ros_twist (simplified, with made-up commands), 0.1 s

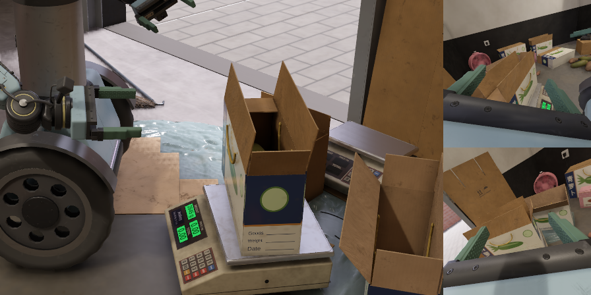R 235 -377 491, 98 20 -7, 18 -95 -26, 110. L 289 132 533, 55 -83 -7, -77 -47 -43, 110. Camera 386 -1714 1109, 2 89 -46, 100 -1 3

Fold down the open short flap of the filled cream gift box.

right_twist: {linear: {x: 0.002, y: -0.001, z: -0.035}, angular: {x: 0.00, y: 0.00, z: 0.00}}
right_gripper: {position: 0.110}
left_twist: {linear: {x: 0.002, y: 0.000, z: -0.035}, angular: {x: 0.00, y: 0.00, z: 0.00}}
left_gripper: {position: 0.110}
